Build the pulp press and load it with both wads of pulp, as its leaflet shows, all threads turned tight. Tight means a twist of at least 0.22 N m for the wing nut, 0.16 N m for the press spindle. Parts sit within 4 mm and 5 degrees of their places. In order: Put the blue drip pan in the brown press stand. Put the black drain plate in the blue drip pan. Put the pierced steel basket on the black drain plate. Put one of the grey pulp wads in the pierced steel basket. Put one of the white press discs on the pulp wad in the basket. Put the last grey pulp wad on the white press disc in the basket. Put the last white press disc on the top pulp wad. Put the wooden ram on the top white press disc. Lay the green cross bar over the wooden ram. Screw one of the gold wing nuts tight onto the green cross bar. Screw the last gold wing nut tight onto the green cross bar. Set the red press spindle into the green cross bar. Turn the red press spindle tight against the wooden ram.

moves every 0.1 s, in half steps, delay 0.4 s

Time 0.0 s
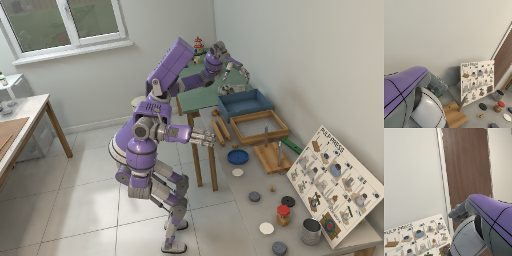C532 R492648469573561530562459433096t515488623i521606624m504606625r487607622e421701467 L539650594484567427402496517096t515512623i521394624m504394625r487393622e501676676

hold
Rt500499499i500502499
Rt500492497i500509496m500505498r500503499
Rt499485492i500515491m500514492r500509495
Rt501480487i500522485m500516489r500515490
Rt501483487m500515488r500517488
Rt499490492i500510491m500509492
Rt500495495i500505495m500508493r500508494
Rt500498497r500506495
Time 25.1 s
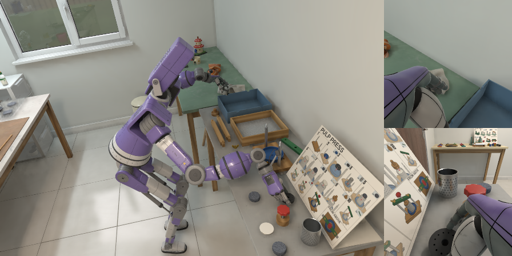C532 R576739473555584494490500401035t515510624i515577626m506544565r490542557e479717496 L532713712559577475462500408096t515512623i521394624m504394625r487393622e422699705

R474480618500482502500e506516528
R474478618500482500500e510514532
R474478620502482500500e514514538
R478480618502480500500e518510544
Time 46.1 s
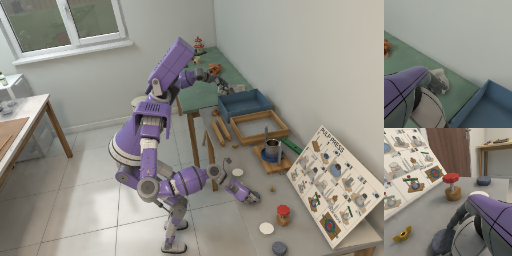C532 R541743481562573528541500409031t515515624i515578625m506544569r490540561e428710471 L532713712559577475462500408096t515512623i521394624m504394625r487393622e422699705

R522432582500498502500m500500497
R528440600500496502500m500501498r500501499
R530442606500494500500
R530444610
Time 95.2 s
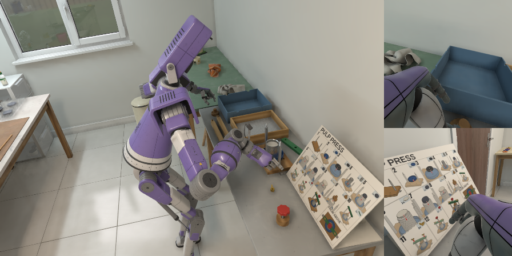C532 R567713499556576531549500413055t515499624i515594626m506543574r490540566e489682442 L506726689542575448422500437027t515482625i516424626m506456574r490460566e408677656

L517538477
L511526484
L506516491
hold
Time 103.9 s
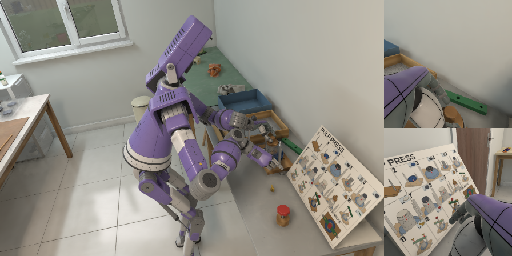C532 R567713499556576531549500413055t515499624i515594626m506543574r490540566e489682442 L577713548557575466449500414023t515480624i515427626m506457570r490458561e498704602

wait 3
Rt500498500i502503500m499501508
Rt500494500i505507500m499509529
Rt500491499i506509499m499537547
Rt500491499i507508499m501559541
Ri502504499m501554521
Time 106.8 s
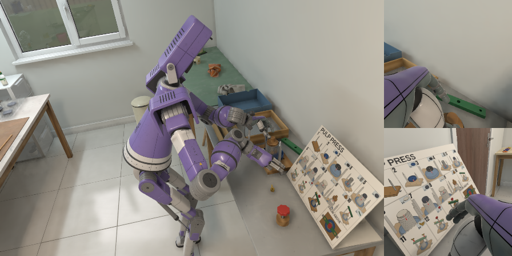C532 R567713499556576531549500413082t515499624i524594625m506599625r490540566e489682442 L574705549557574465448500414026t515482624i515425625m506457574r490460566e500703603

R554418568480462508500t500504500i500497500m500495500 L465488622502516500500e448510614
R560410575478456508500t500503500m500495500 L475498632500514502500e431502629
R563416582476452507500t500503500i500497500m500498500 L477500634500514502500e416492632
R568440587472446509500t501510499i499493500m500494499r500500498 L477502632502514500500e403480629
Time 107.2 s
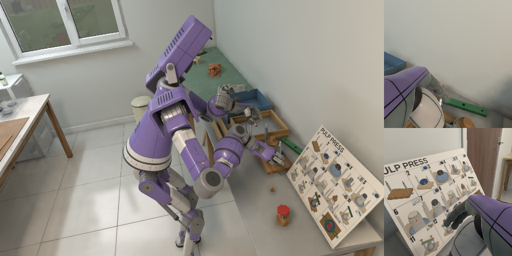C532 R571707504552579533557496418054t515513624i524579625m506584625r490540566e493682444 L559690557552575460439500421026t515482624i515424626m506457574r490460566e500702609

R571468592469442510500t500502500i500499500m500499500r500500501 L480502631502514500500e391466625
R571508592469440510500t500498500i500502500r500500501 L478500630500514500500
R570544590471440511500r500500501 L475500634500514502500
R562576578474446509500 L475500632500514500500
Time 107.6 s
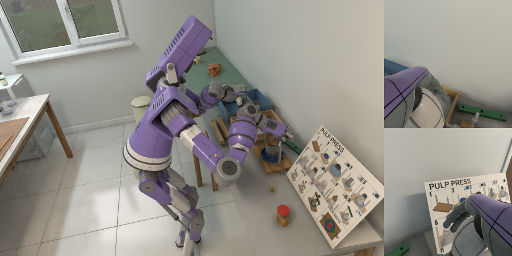C532 R583690520536588533581489442045t515517624i524576625m506578625r490540566e511680454 L554690584547575455431500428026t515482624i515424626m506457574r490460566e487702634

R554596568476452507500 L475502632502514500500
R548610565478454506500 L479514626502516500500
R545608560480458506500 L482534609500516500500e410460512
R543608558480460506500 L489572575500516500500e439500490
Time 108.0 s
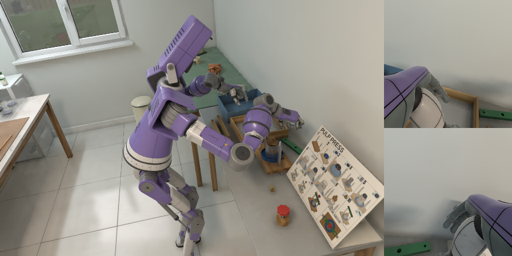C532 R597693539515596523598488484045t515517624i524577625m506577625r490540566e526676469 L549690611542576450424500435026t515482624i515424626m506457574r490460566e462693659

R540602553481462504500 L494598538500514500500e465522481
R534584544483468503500 L499596514500510500500e483522484
R523564529487478502500 L499572504502506500500
R512534513 L500538500502504500500
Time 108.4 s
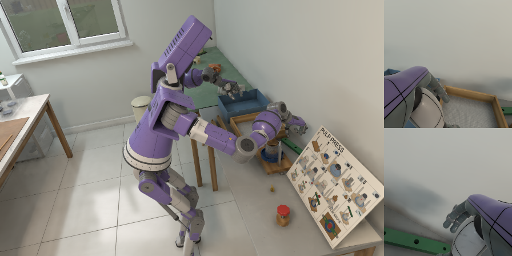C532 R607715552504599510598494518046t515516624i524577625m506577625r490540566e531678483 L544695636535577446417500445026t515482624i515424626m506457574r490460566e438677669

R502514502500498500500
R498504498500500500500
hold
R500506500
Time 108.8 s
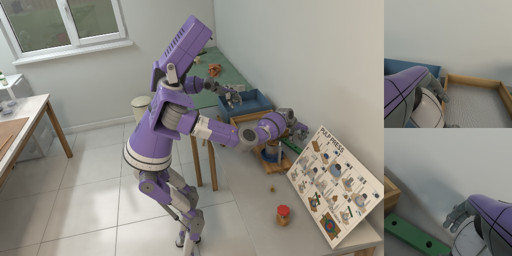C532 R613730560500600500593500538046t515516624i524577625m506577625r490540566e535678499 L544712639531577444413500451026t515482624i515424626m506457574r490460566e433681666

R503524505500498500500
R504542511
R502554513
R500556510
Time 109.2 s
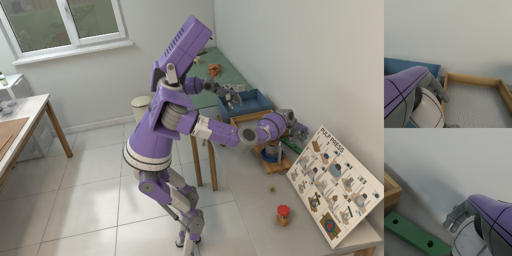C532 R613730560500600500592500538046t515516624i524577625m506577625r490540566e535678500 L544713639531577444413500451026t515482624i515424626m506457574r490460566e433681666

R498546508
R497532505
hold
R500506500
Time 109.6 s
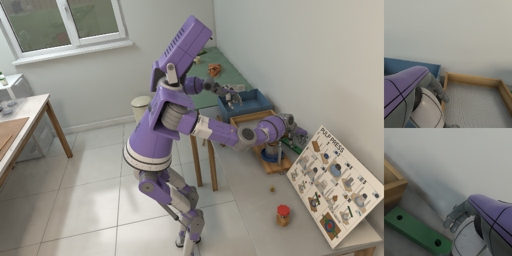C532 R613739562500600500592500539046t515516624i524577625m506577625r490540566e534680504 L544713639531577444413500451026t515482624i515424626m506457574r490460566e433681666

hold
Rm501500500
Rt500503500i500498500m501498500
Rt500506500i500495500m500495500
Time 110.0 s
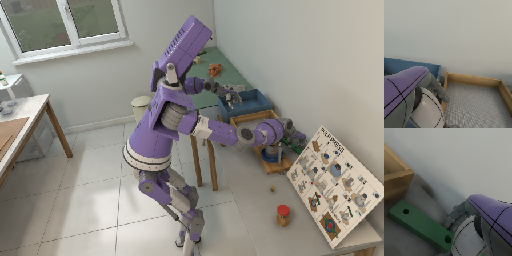C532 R613745562500600500592500539045t515516624i524577625m506577625r490540566e533682507 L544713639531577444413500451026t515482624i515424626m506457574r490460566e433681666

Rt500505500
Rt500504500i500495500m500495500
Rt500504500i500495500m500495500
hold
Rt500504500i500495500m500495500
Rt500505500i500495500m500501500
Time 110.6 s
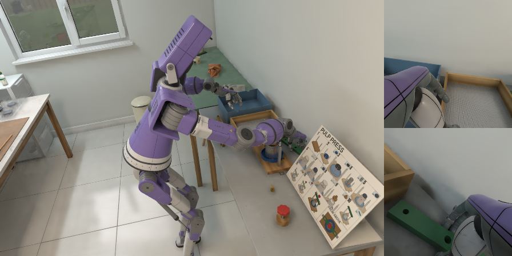C532 R613745562500600500592500539038t515520624i524573625m506572625r490540566e533682507 L544713639531577444413500451026t515482624i515424626m506457574r490460566e433681666

Ri500495500m500501500
Rt500505500i500499500
Rt500505499i499497499m500496499
Rt501513497i499493498m500492498r500500497 L500500500
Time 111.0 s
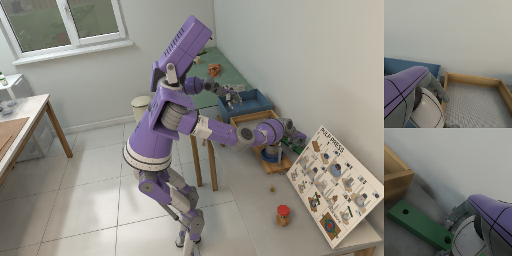C532 R613745562500600500592500539032t515522624i524569625m506568625r490540566e533682508 L544713639531577444413500451026t515482624i515424626m506457574r490460566e433681666

Rt502520494i499489497m500489497
Rt502521494i499489497r500500497
Rt502522494i499488497m499490497r500500497
Rr500500497
Rr500500497
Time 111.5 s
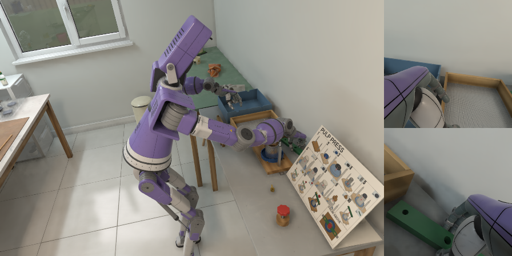C532 R613745562500600500592500539029t515524624i524567625m506567625r490540565e533682508 L544713639531577444413500451026t515482624i515424626m506457574r490460566e433681666

Ri498489497r500500497
hold
R498498500r500501497
R496470497
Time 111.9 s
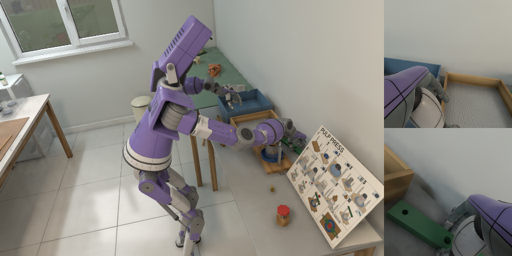C532 R613745562500600500592500539027t515525624i524566625m506566625r490540561e533682508 L544713639531577444413500451026t515482624i515424626m506457574r490460566e433681666

R493434496500502500500e511480464
R482400490500506500500m500490496r500501499e511474443
R464388485500510500500e507476434
R453384480500512500500e505476436
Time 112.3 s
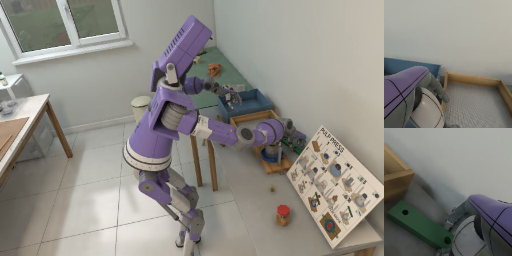C532 R613744562500600500592500539027t515525624i524566625m506566625r490541558e533682507 L544713639531577444413500451026t515482624i515424626m506457574r490460566e433681666

R449378480500514500500e505470444
R444386476500514502500e503470454
R436392473500514502500e503470456
R419420465500514502500e494482450
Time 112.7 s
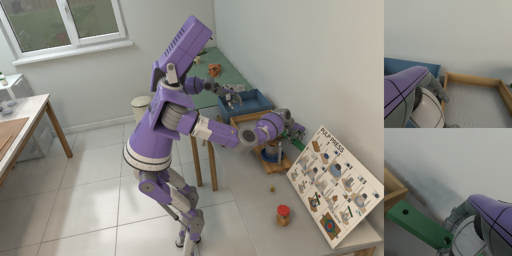C532 R609728560500600499594500535027t515525624i524566625m506566625r490542556e534678497 L544713639531577444413500451026t515482624i515424626m506457574r490460566e433681666

R404450458500516502500e483496443
R412476462500512502500e479504453
R430490472500508502500e483506464
R462498484
